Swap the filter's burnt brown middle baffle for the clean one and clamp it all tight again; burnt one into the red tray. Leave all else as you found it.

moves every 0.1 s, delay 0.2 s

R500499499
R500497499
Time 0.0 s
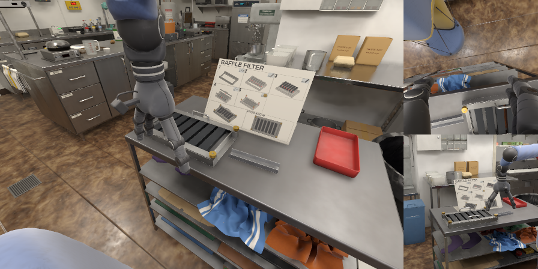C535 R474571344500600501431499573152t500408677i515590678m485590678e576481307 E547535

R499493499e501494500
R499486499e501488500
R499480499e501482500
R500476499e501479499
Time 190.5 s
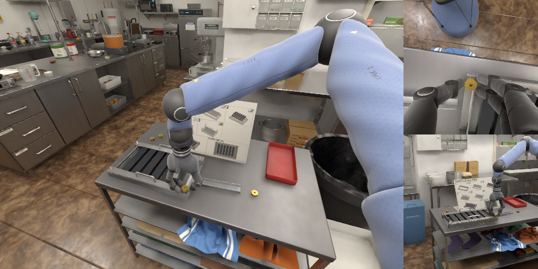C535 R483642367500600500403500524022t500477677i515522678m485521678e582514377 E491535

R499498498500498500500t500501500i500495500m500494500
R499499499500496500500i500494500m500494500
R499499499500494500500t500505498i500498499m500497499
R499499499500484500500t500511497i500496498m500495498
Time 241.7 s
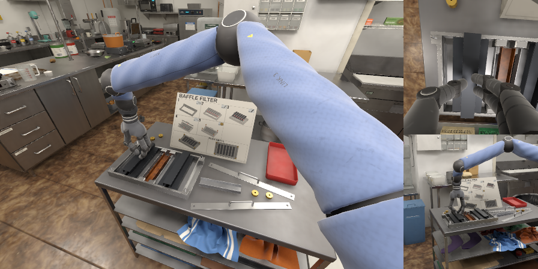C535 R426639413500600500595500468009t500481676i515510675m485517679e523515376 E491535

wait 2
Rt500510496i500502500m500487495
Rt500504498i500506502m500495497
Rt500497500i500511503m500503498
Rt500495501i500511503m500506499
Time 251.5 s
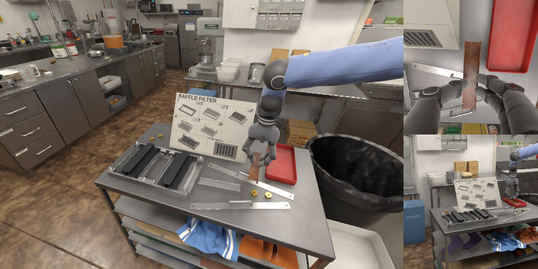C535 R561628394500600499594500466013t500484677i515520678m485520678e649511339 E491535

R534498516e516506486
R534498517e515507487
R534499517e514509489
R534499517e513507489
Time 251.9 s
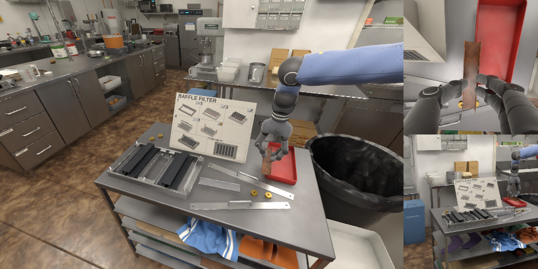C535 R574628400500600499594500466013t500484677i515520678m485520678e654512335 E491535

R534500515e511505490
R530501513501501499500
R518500508
hold
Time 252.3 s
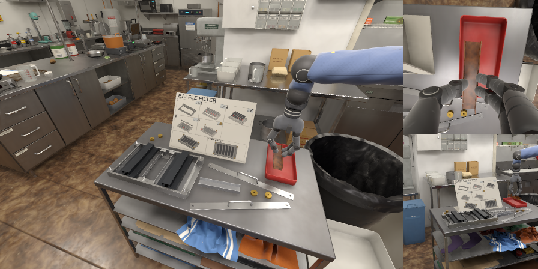C535 R590629408499600499594500465013t500484677i515520678m485520678e660515329 E491535

hold
R498498499
hold
hold
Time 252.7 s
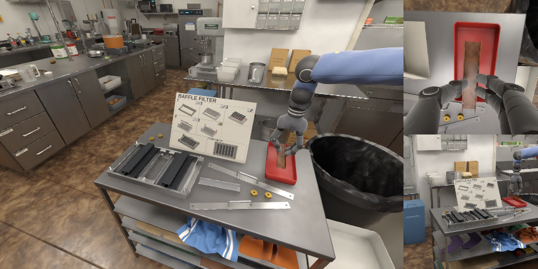C535 R592629408500600500594500465013t500484677i515520678m485520678e660516329 E491535

R506505502
R511512505
R510516504
R505514502
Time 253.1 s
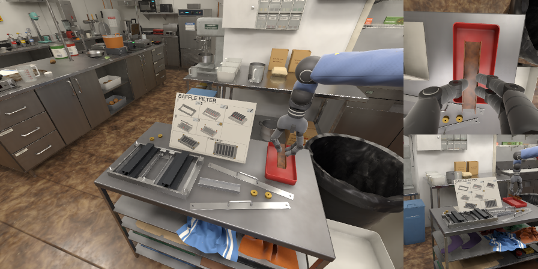C535 R594632410500600500594500465013t500484677i515520678m485520678e661517329 E491535

R501510499
R499505499
hold
hold
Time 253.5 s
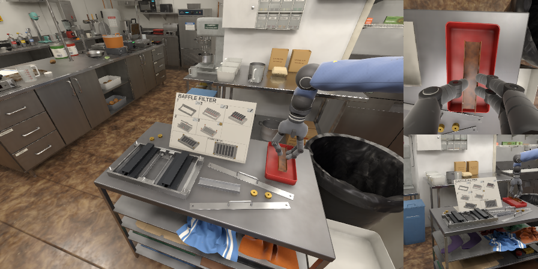C535 R596637410500600500594500465013t500484677i515520678m485520678e661520330 E491535

hold
R499503498
R499508498
R500514499e500506503
R500517499e499506504
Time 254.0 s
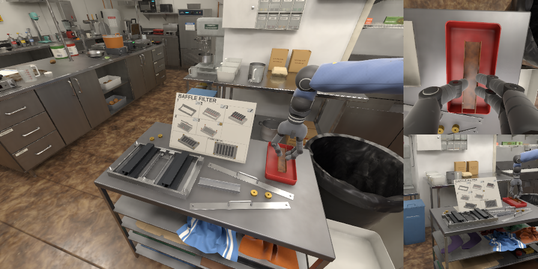C535 R596639410500600500594500465013t500484677i515520678m485520678e661520330 E491535

R499515499
R499511498
R499506498
R499503499e504512500
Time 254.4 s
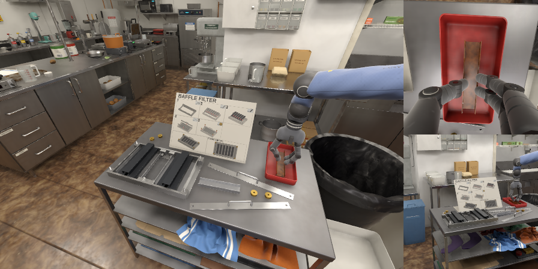C535 R596646410500600500594500465013t500484677i515520678m485520678e660523332 E491535

Re503510500
hold
hold
hold
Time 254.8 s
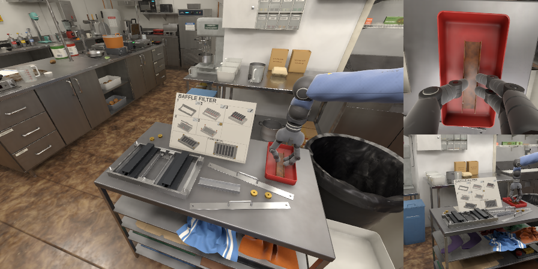C535 R596647411500600500594500465013t500484677i515520678m485520678e661525332 E491535

Rt500513494
Rt500508496i500494498m500494498
Rt500499498i500499499m500499499
Rt500493500i500502500m500502500
Rt500492501i500503501m500503501
Rt500493501i500504501m500504501
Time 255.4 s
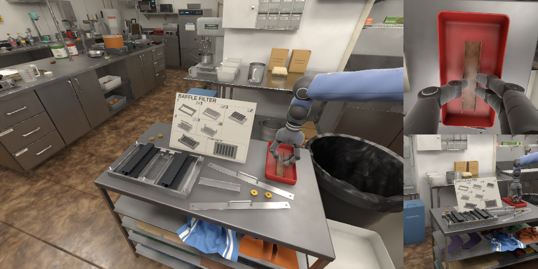C535 R596647411500600500594500465014t500483676i515519677m485519677e661525332 E491535

Rt500495501
Rt500498500m500501500
R499497498t500501500
R499490498t500501500
R499483499i500499500
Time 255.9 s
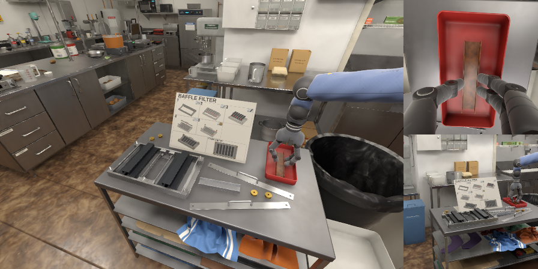C535 R596647411500600500594500465026t500475677i515523678m485523678e661525332 E491535

R499478500
R499478500
R499485499
hold
